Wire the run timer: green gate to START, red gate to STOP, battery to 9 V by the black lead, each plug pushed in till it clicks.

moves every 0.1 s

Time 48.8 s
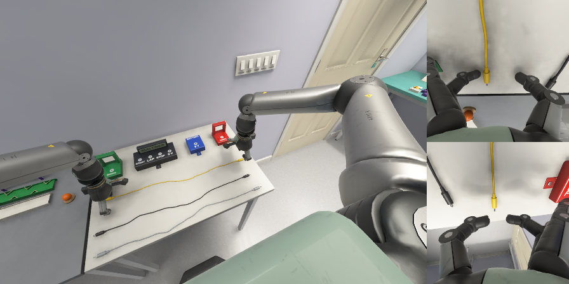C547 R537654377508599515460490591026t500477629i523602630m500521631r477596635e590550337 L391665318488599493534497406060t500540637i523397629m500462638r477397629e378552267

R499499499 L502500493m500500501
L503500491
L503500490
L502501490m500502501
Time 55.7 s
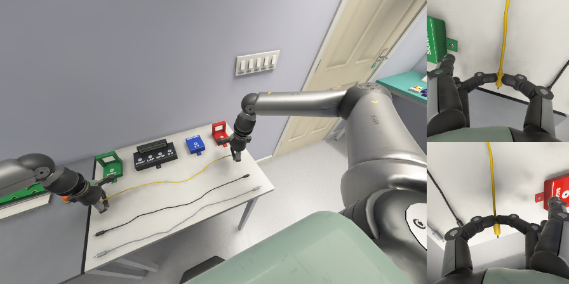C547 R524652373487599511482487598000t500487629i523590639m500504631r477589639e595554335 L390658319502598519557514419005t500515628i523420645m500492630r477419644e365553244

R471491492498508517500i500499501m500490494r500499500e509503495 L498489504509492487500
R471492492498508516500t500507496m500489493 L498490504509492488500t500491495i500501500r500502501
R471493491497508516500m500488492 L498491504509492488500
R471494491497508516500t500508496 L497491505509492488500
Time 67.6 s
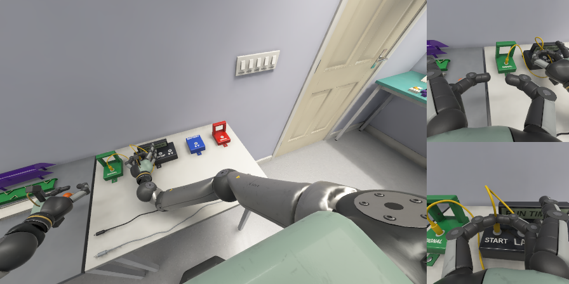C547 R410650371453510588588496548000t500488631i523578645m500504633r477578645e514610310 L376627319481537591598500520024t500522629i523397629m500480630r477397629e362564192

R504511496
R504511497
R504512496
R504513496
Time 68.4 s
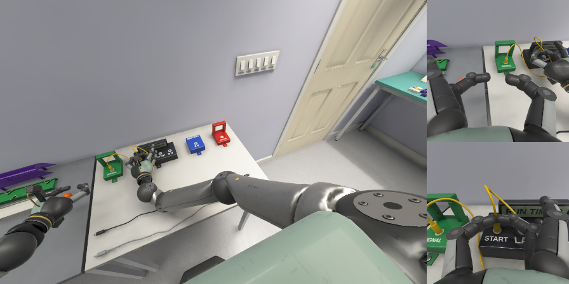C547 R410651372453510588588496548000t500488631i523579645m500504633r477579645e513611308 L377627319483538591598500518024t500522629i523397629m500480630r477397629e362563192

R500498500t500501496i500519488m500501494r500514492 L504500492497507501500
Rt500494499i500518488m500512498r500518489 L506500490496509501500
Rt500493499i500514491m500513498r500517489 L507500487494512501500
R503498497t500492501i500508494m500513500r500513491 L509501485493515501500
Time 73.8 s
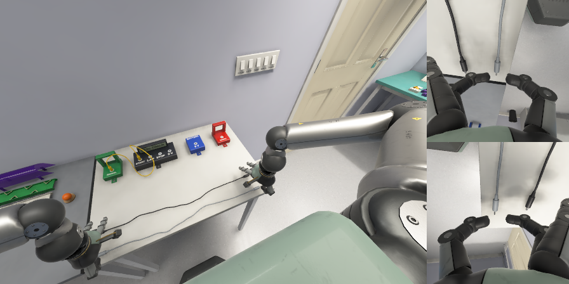C547 R552659337505599516445489583026t500477629i523603629m500521631r477601631e615557321 L405658272483598504540511409026t500523629i523397629m500479630r477397629e362558235

hold
R499502498500502500500 L501502499
R497507498500505500500 L502507501500501500500
R496512498500507499500 L503512503
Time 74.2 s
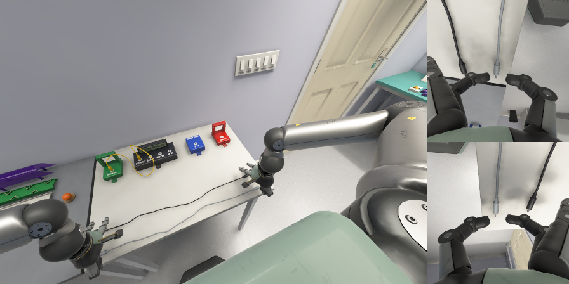C547 R551661337506599516449489586026t500477629i523603629m500521631r477601631e613558322 L406661273483598504539511409026t500523629i523397629m500479630r477397629e362559236

R496515498500508499500 L503514504
R496516498500509500500 L503515503500501500500
R496516498501509500500 L503515503
R497514498501506500500 L503514502
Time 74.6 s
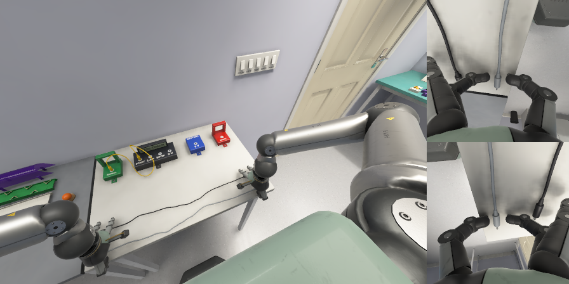C547 R550668336509598515460489591026t500477628i523603629m500521631r477601631e608561326 L407667274483598504538510408025t500522627i523397629m500479630r477397629e364563239

R499512498 L501511501
R499509499t500504502m500496500r500502498 L501509501t500497502m500503500
R499505500m500495500 L501505501m500504501
R498503500t500502504 L501503502
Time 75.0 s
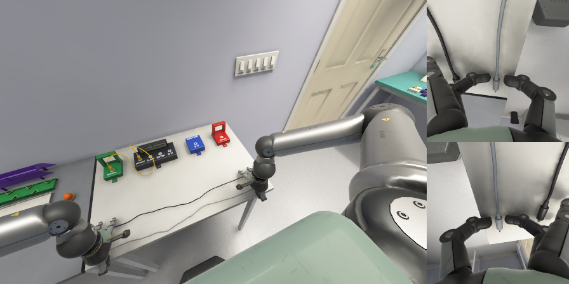C547 R550670337509598515461490592019t500482626i523603629m500518630r477601631e607563328 L407668275483599504538510408019t500518625i523397629m500481630r477397629e364564240

R499502501m500495501 L501502501m500504501
Rt500501503m500495500 L501502500t500499504m500504501
R500501500m500495500 Lt500499503m500504500
Rt500501503m500495500 L500501500t500499503m500505501
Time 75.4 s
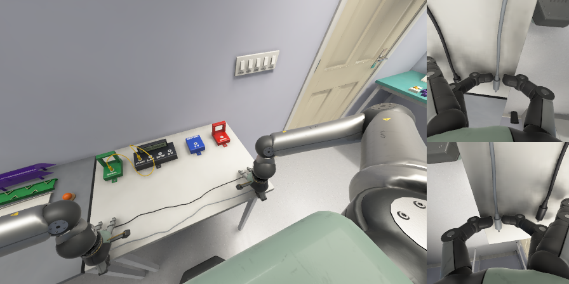C547 R550669336509598515461490592012t500483627i523603629m500513630r477600631e607562327 L408668275483599504538510408013t500517626i523397629m500486630r477397629e364564240

Rt500502502m500495500 Lt500498502m500505500
R500501501t500502502m500495500 L500501501t500498502m500505500
Rt500498502m500499500 Lt500497502m500505500
R500501500t500505498i500497502m500489493r500501499 Lm500505500
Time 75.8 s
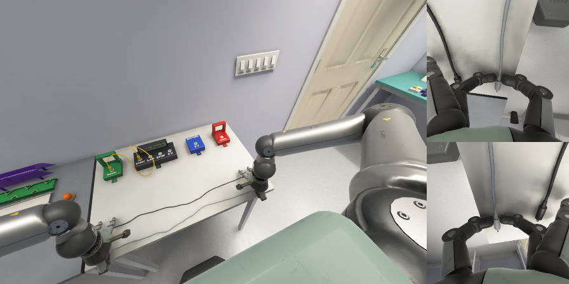C547 R550669336509598515461489592009t500484627i523602629m500510631r477600631e607562327 L408667275483599504538510408006t500514627i523397629m500491631r477397629e364564240

R500501500t500512493i500494505m500479483r500498502 Lt500497502m500505500
R500501500500500500500t500518489i500494505m500472476r500495504 Lt500499500m500505497
Ri500494505m500474479r500493505 Lt500491495i500503502m500516488r500503503
Rt500518489i500494505m500473479r500493505 Lt500485489i500506505m500525478r500506505
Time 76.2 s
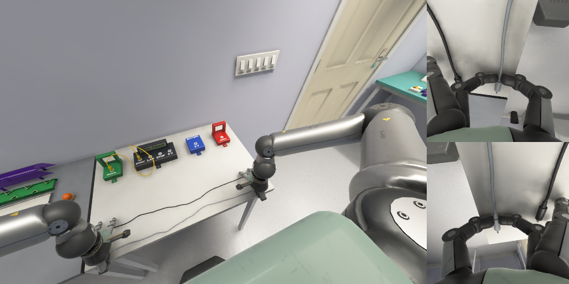C547 R550669336509598515461490592005t500485626i523596635m500508629r477594636e607562327 L408667275483598504538510408001t500513627i523399631m500495628r477398630e364564240

R500501500i500493505r500493505 L500501500t500481488i500507505m500528476r500507506
Rt500518489i500493504r500493504 Li500506505m500526479r500507505
Ri500493504r500493504 L500500499t500484490i500506505m500524481r500506505
Ri500493504r500494503 L500501499t500486492i500507504m500523483r500507505
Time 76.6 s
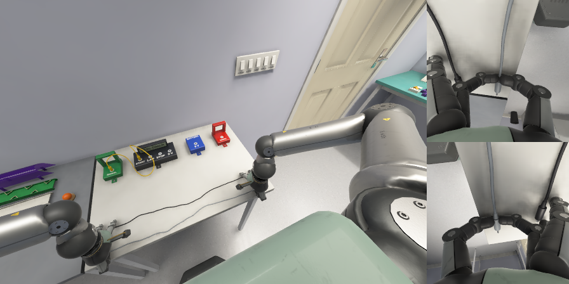C547 R550669336509598515462489592005t500486627i523590638m500508629r477586641e607562327 L408668275483598504539511408000t500511627i523406636m500495629r477406636e364564240

Ri500493504r500493504 Lt500488493i500507505m500520486r500507504
L500502499t500490495i500504503m500517489r500503502
Ri500493504r500494503 Lt500492497i500506504m500514492r500501501
Lt500494498i500502501m500511495r500501500
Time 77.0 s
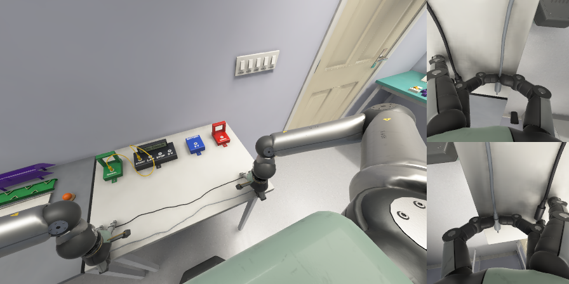C547 R549669336509598516462489592005t500486627i523589639m500508630r477581644e607562327 L408667275483598505539511408000t500512627i523408638m500495630r477410639e364564240

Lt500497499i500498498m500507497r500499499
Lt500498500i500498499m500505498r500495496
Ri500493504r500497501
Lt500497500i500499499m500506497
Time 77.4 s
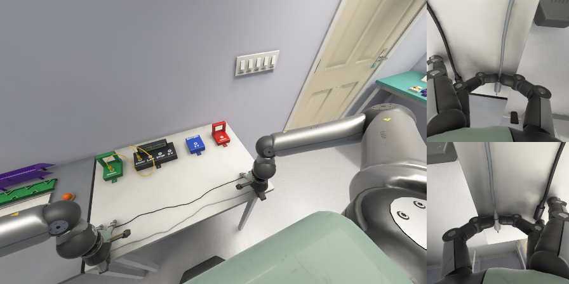C547 R549669336509598516462488592005t500486627i523588639m500508630r477580644e607562327 L408667275483598504539511408000t500512627i523406636m500494630r477407636e364564240

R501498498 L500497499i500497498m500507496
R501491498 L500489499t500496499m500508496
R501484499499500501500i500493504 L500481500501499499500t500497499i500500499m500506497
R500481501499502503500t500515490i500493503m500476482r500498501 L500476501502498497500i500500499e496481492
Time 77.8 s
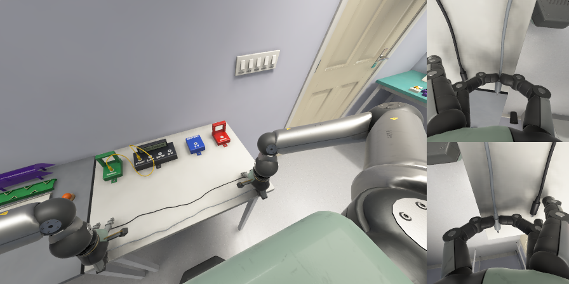C547 R550664336507599515462489592004t500486627i523582643m500508630r477578645e609561325 L408662275484599505540511409000t500512628i523405635m500495630r477406636e363562238

R500481502498504506500t500512493i500493503m500481487r500495502 L501476504504495495500t500496498i500501501m500507496r500502501
R499480504498505510500t500508496i500493503m500486492r500495502 L503477508507492492500i500503502m500508496r500503502
R498481507498507513500i500496502m500487493r500498501 L505479513509490490500t500495497i500505504m500508495r500504503
R497483510497508514500t500509495i500499501m500485491r500501500 L506482517510489489500t500494497i500504503m500509494r500504503
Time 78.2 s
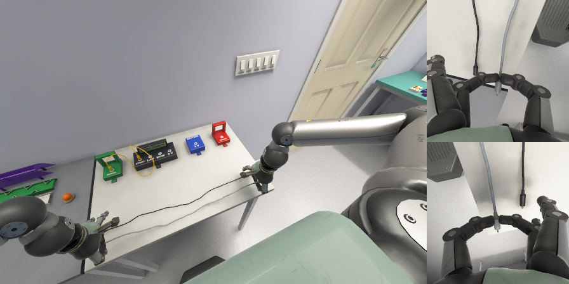C547 R549656339493599512473487595005t500486628i523575646m500508631r477574647e618557317 L410652280495599515552515416000t500512629i523408637m500495631r477408638e360556229

R495486514497507514500i500501500m500486491r500502499 L507488520510490488500i500504503m500510494r500504503
R494489516497507514500t500508495m500487492r500502499 L508492523510490488500t500493496m500511493r500504502
R493492517497507514500i500501499r500502499 L508494524510490489500m500512493
R493494517498507514500i500501499 L508495523509490489500t500492496m500512492r500503501
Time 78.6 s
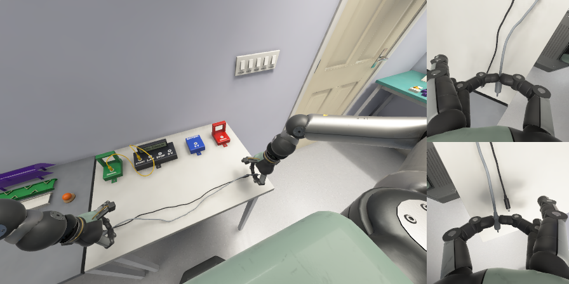C547 R545652346474596509486487598005t500486628i523576646m500508631r477576646e625555309 L413648291509595529567516427000t500512629i523411639m500495631r477413640e359556220

R493495518498508514500 L509495524510489489500m500513491r500502501
R493496518497508514500t500510494m500485490 L509496523510489489500t500491495m500514491
R493497518497507514500t500509495m500487492 L508496523510490489500i500502501m500515490r500503502
R493497518498507514500 L508496523510490488500t500490494
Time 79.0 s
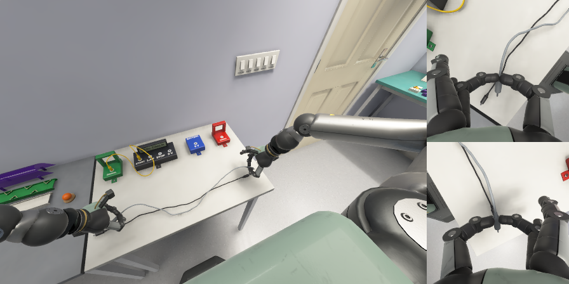C547 R542651355455589509500489599005t500486628i523577645m500508631r477577645e627555305 L417646302518588544580513441000t500512629i523412640m500495631r477416642e359558216

R493497518498508513500 L509496523511489488500m500516489
R493497517497508513500 L510496523511489489500t500489493i500501501m500517488r500499500
R492497517498507514500 L509496523510490489500m500518487r500498499e501505502
R492497518498507514500 L510496524510490489500t500488493i500501500e501506505
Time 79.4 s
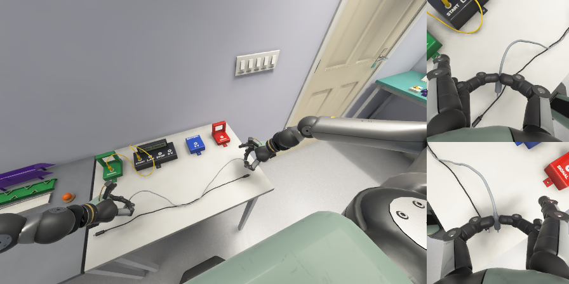C547 R538649363440579512513494599005t500486628i523577645m500508631r477577645e627556305 L421644313524577560590506456000t500512629i523413641m500495631r477415642e359561215

R493497517497508514500t500510494m500485491 L510495524510489490500t500488492i500498498m500519486r500498499e502511506
R493497518497508514500t500509494m500486491 L510496523510488492500t500487492
R492497518500508513500m500485491 L511495524511488496500i500500499m500521485
R491496519503510511500t500509495m500487492 L512495525511487500500
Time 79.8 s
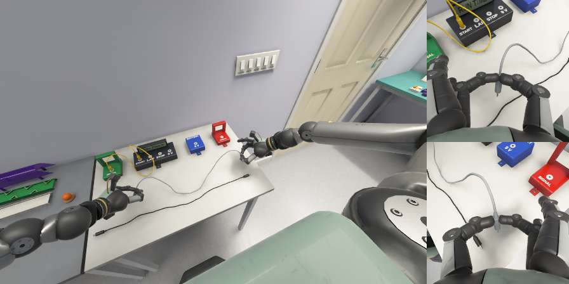C547 R535648371427566519525500597005t500486628i523577645m500508631r477577645e626558306 L425642324519564574596503473000t500511629i523413640m500495631r477413641e360567219

R490496519505512509500t500510494m500485491 L513495526510485503500t500486491i500503502m500522483r500501500
R490497519506513508500t500512492m500482488 L513494526510485503500
R490496519506513508500t500513491i500501500m500480486r500501500 L514494526510485503500t500485489m500523481e515526536
R490496520506513508500t500515490m500477483e493505509 L513494526510485504500t500484489i500502501m500524481r500501501e520528540
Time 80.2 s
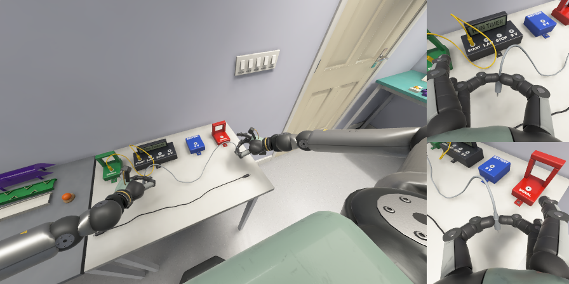C547 R530647381425555538543497590005t500486627i523578645m500508630r477578645e625560308 L430639336499554584600508496000t500511629i523414641m500495631r477415641e365577232

R490497520506513508500t500517488m500475480 L513494526510485504500m500525480r500502501e526528545
R490496520506513508500t500516488i500499500m500475481r500499500 L513495525510485503500
R490498518506512508500t500517487m500474479 L512494526510485503500t500483488i500502501m500526478r500502501
R490497519506512508500t500518487m500472478 L511495526510485504500
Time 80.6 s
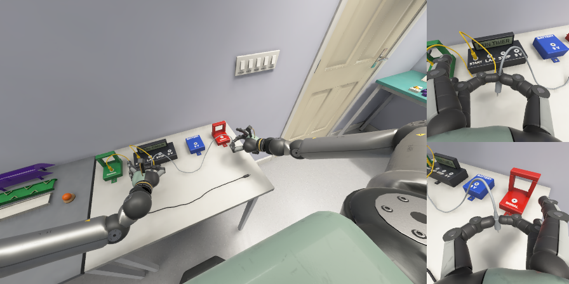C547 R526646390428542555559495581004t500486627i523577645m500508630r477577645e621564312 L434638348477542588597511520000t500511629i523416642m500495631r477417642e377587252

R490497519506512507500 L510495527510485504500t500482487i500502501m500527477r500502501e560494576
R490497519506513507500r500501500 L508495528510485504500e568475577
R489498520506513508500t500518486 L505494530511484504500t500481486i500502501m500528475r500502501e567467566
R489499520506513508500 L501494531511484504500e554481541
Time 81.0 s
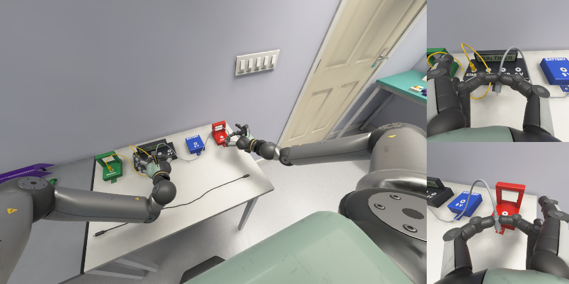C547 R521645399436529571574497568004t500486628i523577645m500508631r477578645e615570317 L436637360456528585590511543000t500511629i523418643m500495631r477418643e403579282

R488500519506513508500t500516488m500475481r500499500 L498496530511484504500t500480485i500502501m500529473r500502501e539503519
R488501519506513508500t500518486m500472478 L495500528510484503500e532519507
R488503520505511507500 L493502527508486503500t500480484i500503501m500530472r500502501
R489503521503507505500r500501500 L491504527504492502500
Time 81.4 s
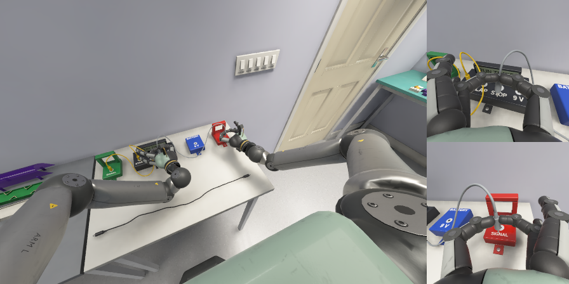C547 R517646409446517583584501555004t500486628i523577645m500508631r477577645e605580323 L434638373437515577578508562000t500511629i523420644m500495631r477420644e418583288

R490503521502504502500t500516488m500475481 L489505525502497501500i500502501r500502501
R491503517t500514489i500499501m500478484r500499501e486515503 L488505519500499500500e502530485
R493502511t500511492i500496502m500483489r500495502e492513499 L492502513e502520489
Rt500508494i500497502m500487493r500497501 L496500505
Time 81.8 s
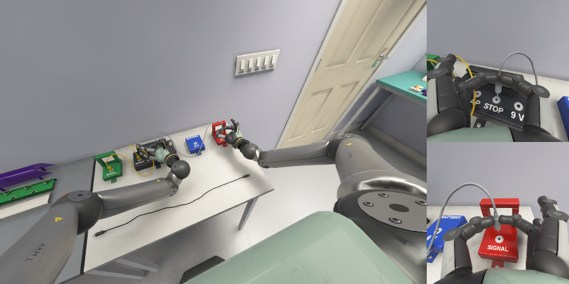C547 R514647416448515584585501553005t500486628i523575646m500508631r477575646e599586324 L430639381436515575576508564000t500511629i523422645m500495631r477421645e420595282

Ri500499500r500499500 Lt500482486i500502501m500528476r500502501
Ri500502499r500502499 Lt500485489i500505502m500524481r500505502
Lt500488492i500506502m500519486r500506502
Lt500489493i500503501m500517488r500503501
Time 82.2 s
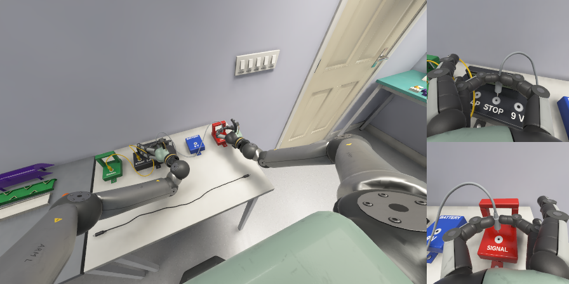C547 R514647416448515584585501553005t500486627i523576646m500508631r477576646e599586324 L430640381436515575577508564000t500511630i523426646m500495631r477426646e420595282

Li500499500r500499500
L499498498
hold
Li500498499r500499499
hold
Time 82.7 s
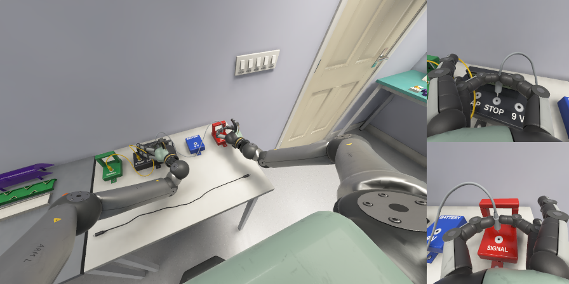C547 R514647416448515584585501553005t500486627i523576646m500508631r477576646e599586324 L430639381436515576577508563000t500511630i523424646m500495632r477424646e419595282

hold
hold
L500501498
L499504498501500500500
L499505499
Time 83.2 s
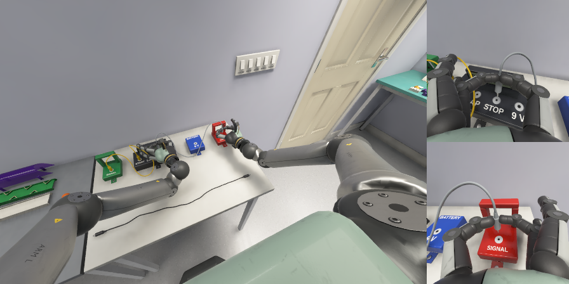C547 R514647416448515584585501553005t500486627i523576646m500508631r477576646e599586324 L430640381436514576577508563000t500511630i523423645m500495632r477423645e420596282

R500501498501500501500 L499504499501500501500e506510495
R500503497 L499504498e505509495
R500504497501500501500 L499504498e504508496
R500504498502501501500 L499503498e504507496
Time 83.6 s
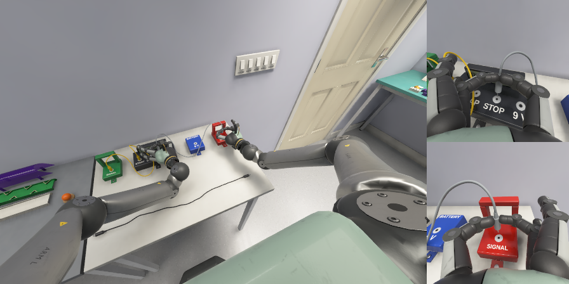C547 R514648415448514584585501553005t500486627i523576646m500509631r477576646e598588324 L429643382436513576577508564000t500511630i523423645m500495632r477423645e422599280

R500505497502501501500e495512496 L499503498501500500500
R500505497502500501500 L499503499
R501505497501500501500 L499504498
R500504498501500501500 L499504498
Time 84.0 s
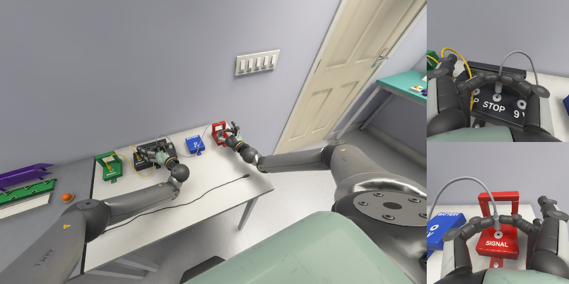C547 R514651415448511585585502552005t500486627i523576646m500509631r477576646e597592322 L429645382436512576577507564000t500511630i523423645m500495632r477423645e423601279

R499504499 L498503499501500500500
R498504500 L498503501
R498503501e495508498 L498503501
R498503501e496509497 L498504500
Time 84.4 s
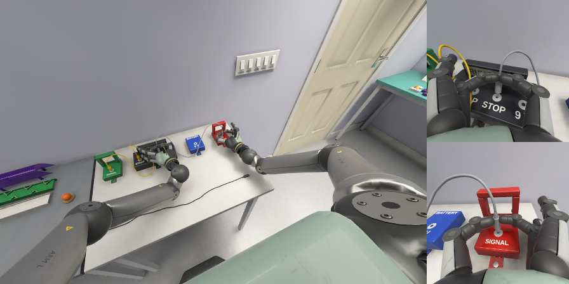C547 R514654415448510585585502552005t500486627i523576646m500509631r477576646e595594322 L428647382436512576577507564000t500511630i523423645m500495631r477423645e424603279

R498503500 L498504499m500518487r500499500
R499501499 L500503496t500486490m500521484
R500501498i500501500m500485490r500502499 L501502494t500484489m500524481
R501501498t500511493m500482488 L502502493t500482487m500526478
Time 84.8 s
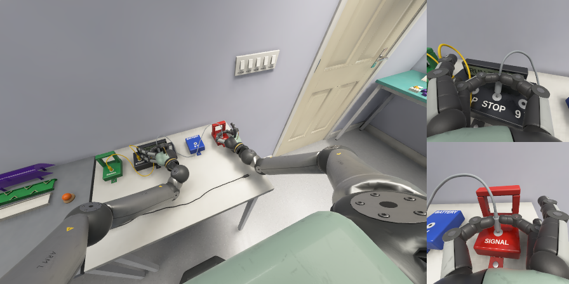C547 R514654416448510585585502552005t500486627i523577645m500508631r477576646e595596322 L428647382436512576577507564000t500511630i523423645m500495632r477422645e424603279

Rt500513492m500479485 L503502493t500481485m500529474
R500501498t500515490m500477483 L503503492t500479483m500531471
R500502498t500517488m500474480 L503504492e504506496
R500503498t500518486m500473477 L504505491e505508495
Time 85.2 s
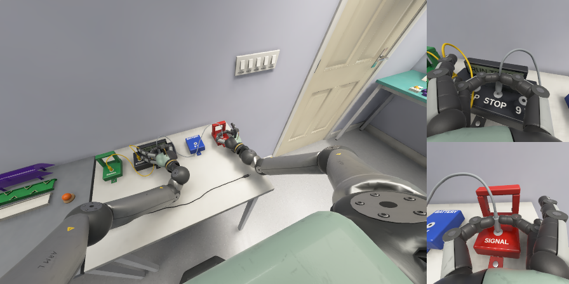C547 R514655416448510585585502552005t500486627i523577645m500508631r477578645e595596321 L429647381436511576577506564000t500511630i523423645m500495632r477422645e425603278

R501504498 L504506491m500531470
R501505498500500500500m500473478 L503506493
R501506498 L503508494
R501508497 L503509494
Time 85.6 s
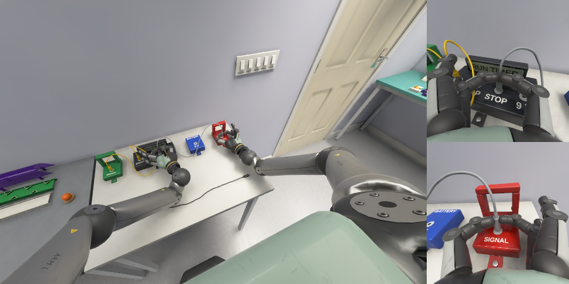C547 R514655416448509585585502552004t500486627i523577645m500508630r477578645e594597321 L430648380436510576577506564000t500511630i523423645m500495632r477422645e426605278

R500509497 L503510494
R500511497e497509496 L503511495
R501512497e497510495 L503511496
R501514496 L504511495
